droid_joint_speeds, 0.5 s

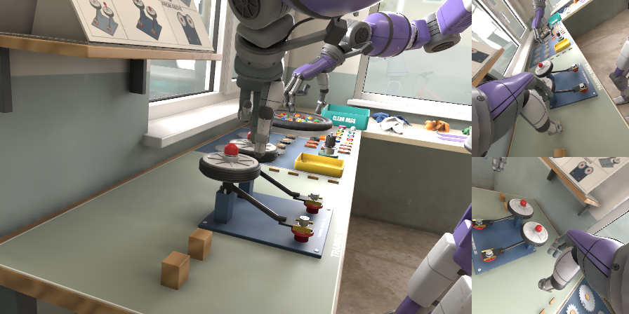R joints 24 68 -38 124 52 -50 15, 367 -219 223, 0 0 -100, 83 56 0, 59, tips 15 10 124, 23 84 125, 6 84 125, -10 40 66. L joints 63 70 -78 108 101 -46 -51, 365 221 222, 0 -1 -100, -27 96 -1, 60, tips 15 -9 124, 23 -84 125, 7 -84 125, -10 -41 66. Torso joints 534. Base. Camera 231 756 349, 29 -92 -27, -94 -33 10

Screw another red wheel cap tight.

[0.00, 0.00, 0.00, 0.00, 0.00, 0.00, 0.00, 0.38, 0.000, 0.000, 0.000, 0.000, 0.000, 0.000, 0.000, 0.000, 0.000, 0.000, 0.000, 0.000, 0.00, -0.01, 0.00, 0.00, 0.00, 0.00, 0.00, 0.37, 0.000, 0.000, 0.000, 0.000, 0.000, 0.000, 0.000, 0.000, 0.000, 0.000, 0.000, 0.000, 0.000, 0.000, 0.000, 0.000]
